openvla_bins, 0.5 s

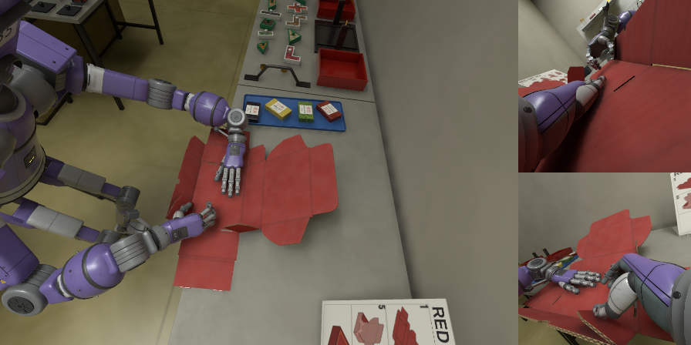R -181 100 765, 9 -37 92, 100 0 -9, 43, tips 16 18 124, 21 76 125, 4 76 125, -12 76 122. L -100 31 930, -3 83 55, 4 -55 83, 30, tips 55 -104 74, 27 -144 97, 5 -154 102, -18 -145 97. Base. Camera 1528, 6 -55 -83

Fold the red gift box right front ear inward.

142 142 109 128 132 134 121 127 127 129 128 128 128 128 128 128 128 128 128 128 128 128 128 128 128 38 128 128 128 128 129 128 128 129 128 128 128 128 128 128 128
